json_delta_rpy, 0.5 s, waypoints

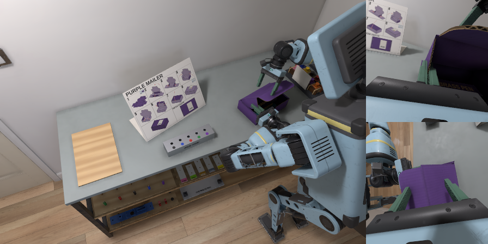R 481 65 202, -21 38 -90, 97 16 -16, 86. L 468 126 112, 99 15 -5, 15 -99 0, 2. Base. Camera -191 812 1184, 55 -22 -81, -42 -91 -4

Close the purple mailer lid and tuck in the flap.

{"right": {"position": {"x": 16.8, "y": 2.6, "z": -37.9}, "rotation": {"roll": -1.3, "pitch": 6.2, "yaw": -0.4}, "grip": 0.45}, "left": {"position": {"x": 1.6, "y": 0.7, "z": -1.4}, "rotation": {"roll": -0.3, "pitch": 1.5, "yaw": 0.1}, "grip": 0.00}, "base": {"forward": 0.1, "left": 0.0, "turn_left": 0.0}}
